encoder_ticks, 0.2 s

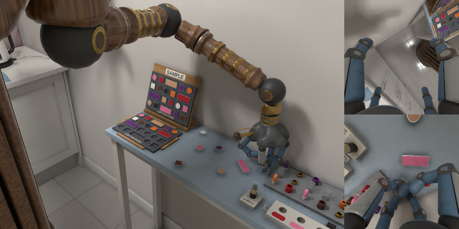R joints -9 84 115 105 103 62 86, 499 -620 25, -1 -11 -99, 99 -11 0, 7, tips 0 -10 178, 34 0 132, 0 17 178, 17 0 149. L joints 54 100 -87 110 -80 90 -34, 642 257 329, 0 0 -100, 0 -100 0, 195, tips 0 110 179, 110 0 179, 0 -110 179, -110 0 179. Torso joints 415. Base. Camera -353 -693 709, 76 39 -52, 46 -89 0
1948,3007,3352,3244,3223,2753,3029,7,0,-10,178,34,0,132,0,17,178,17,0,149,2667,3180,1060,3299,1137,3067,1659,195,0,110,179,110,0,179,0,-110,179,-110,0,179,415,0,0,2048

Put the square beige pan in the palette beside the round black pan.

1947,3009,3351,3245,3223,2754,3028,0,0,-3,175,35,0,132,0,9,174,17,0,149,2667,3181,1060,3299,1137,3067,1659,195,0,110,179,110,0,179,0,-110,179,-110,0,179,415,0,0,2048
